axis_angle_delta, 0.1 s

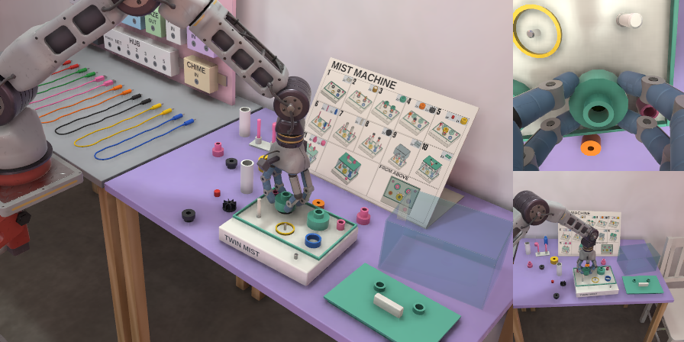R 662 -534 829, -1 0 -100, 5 100 0, 30, tips 19 -23 146, 18 23 146, -18 23 146, -18 -23 146. Base. Camera -265 -1258 1634, 64 56 -53, 67 -74 3

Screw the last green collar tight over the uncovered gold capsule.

position: 0.0 0.1 -0.1; rotation: 0.00 0.00 -1.00 32.2; gripper: 1.5; thumb: -0.1 1.8 -0.7; index: 0.1 -2.7 -1.1; middle: 0.1 -2.6 -1.0; ring: 0.1 2.6 -1.0
base: 0.0 0.0 0.0
